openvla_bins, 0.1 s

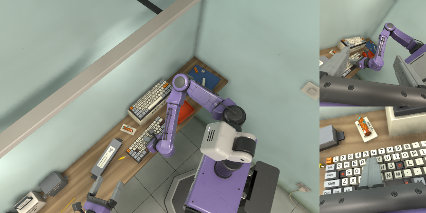R -79 188 1394, -55 -11 83, 64 -69 34, 0. L -198 299 964, 34 -78 53, 87 4 -50, 94. Base. Camera 1376, -3 -45 -89

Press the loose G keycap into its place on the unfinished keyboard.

130 120 122 127 127 123 0 128 128 128 128 128 128 255 128 128 128
